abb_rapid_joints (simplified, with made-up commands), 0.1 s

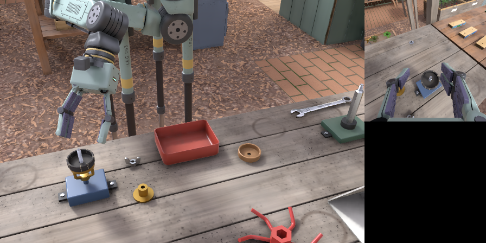R joints 108 106 -74 109 -107 69 56, 630 -470 174, 51 -53 -68, -73 -69 0, 72. Torso joints 605. Camera 1230 -616 648, -67 43 -61, 54 84 0
MoveAbsJ [108.3,106.3,-74.4,109.2,-106.9,69.5,55.6], v10, fine, tool0;
g_MoveTo 71.8;
Set_torso [605.5];

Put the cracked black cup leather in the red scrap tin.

MoveAbsJ [110.4,103.6,-78.0,114.8,-118.8,67.3,64.4], v300, fine, tool0;
